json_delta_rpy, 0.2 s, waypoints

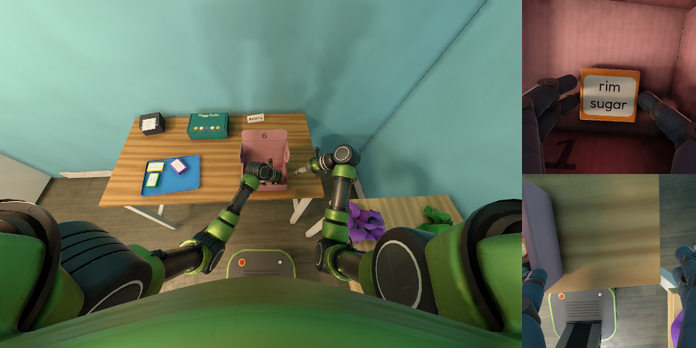R 507 -233 119, 24 1 -97, 3 -100 0, 126, tips 0 -75 145, 12 74 147, -12 74 146. L 518 -54 24, 28 1 -96, 3 -100 -1, 62, tips 0 39 145, 12 -41 148, -12 -40 147. Base. Head 0 61. Camera 99 -1 847, 49 0 -87, 0 -100 0

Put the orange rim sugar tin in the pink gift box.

{"right": {"position": {"x": -0.2, "y": 0.0, "z": 0.1}, "thumb": {"thumb_x": 0.0, "thumb_y": -0.6, "thumb_z": 0.5}, "index": {"index_x": 0.0, "index_y": -0.1, "index_z": 0.1}, "middle": {"middle_x": 0.0, "middle_y": -0.1, "middle_z": 0.1}}, "left": {"position": {"x": -0.1, "y": -0.5, "z": 2.3}, "rotation": {"roll": -0.3, "pitch": 0.1, "yaw": -0.1}, "grip": 0.49, "thumb": {"thumb_x": 0.0, "thumb_y": 0.8, "thumb_z": 0.0}, "index": {"index_x": 0.0, "index_y": 2.0, "index_z": -1.0}, "middle": {"middle_x": 0.0, "middle_y": 1.4, "middle_z": 0.1}}, "head": {"pan": -0.1, "tilt": 0.0}}
